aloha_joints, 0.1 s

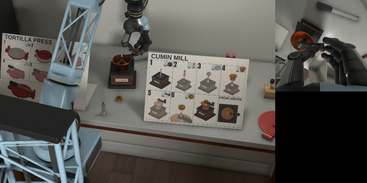R joints 10 32 8 96 -5 53 46, 750 -55 168, 0 0 -100, 68 -73 0, 18, tips 0 -18 174, 30 13 175, 0 23 179, -30 12 175. Torso joints 528. Camera -782 -582 1237, 73 25 -63, 32 -95 0
[0.181, 0.556, 0.136, 1.670, -0.087, 0.918, 0.806, 0.12, 0.000, -0.018, 0.174, 0.030, 0.013, 0.175, 0.000, 0.023, 0.179, -0.030, 0.012, 0.175, 0.528]

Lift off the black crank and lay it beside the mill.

[0.182, 0.549, 0.136, 1.662, -0.085, 0.932, 0.805, 0.02, 0.000, -0.005, 0.168, 0.030, 0.012, 0.175, 0.000, 0.008, 0.174, -0.030, 0.010, 0.175, 0.528]
